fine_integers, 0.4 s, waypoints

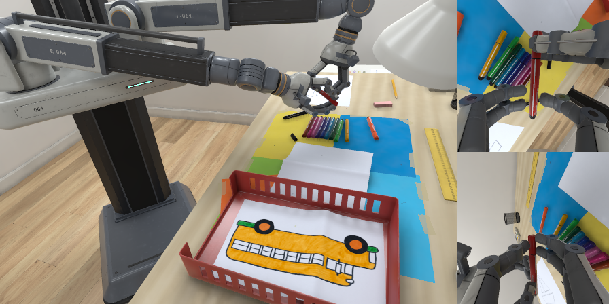R 463 582 122, 18 87 -47, -9 -46 -88, 7, tips 0 -13 145, 12 11 147, -12 11 146. L 395 605 118, -7 -36 -93, -18 -91 37, 17, tips 0 18 129, 12 -16 131, -12 -17 130. Camera 1088 67 496, -80 26 -55, 38 92 -12
46298,58216,12235,-20483,2067,-1345,695,0,-1311,14514,1151,1102,14657,-1151,1084,14616,39483,60490,11764,27551,-2634,-452,1724,0,1773,12912,1151,-1649,13060,-1151,-1671,13045

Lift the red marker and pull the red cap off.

46302,58214,12235,-20482,2068,-1343,0,0,-384,14142,1152,414,14373,-1152,409,14344,39764,60278,11328,27549,-2634,-452,1721,0,1750,12898,1152,-1662,13053,-1152,-1684,13037
